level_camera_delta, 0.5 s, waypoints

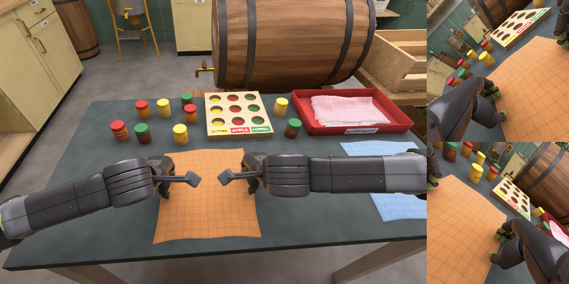R 98 492 309, -3 100 1, -9 -1 100, 34, tips 15 23 125, 21 71 126, 4 72 126, -12 71 122, -28 74 109. L -118 493 298, 3 100 1, 1 1 -100, 35, tips 15 -22 124, 21 -72 125, 4 -72 125, -12 -72 122, -28 -74 109. Base. Head -3 42. Camera 512, 0 73 68, 100 0 0

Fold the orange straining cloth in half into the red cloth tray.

R500503500500500500501t500499500i500500500m500500500r500501500l500501500 L500503500500500500501t500501500i500500500m500500500r500499500l500499500 B500500500
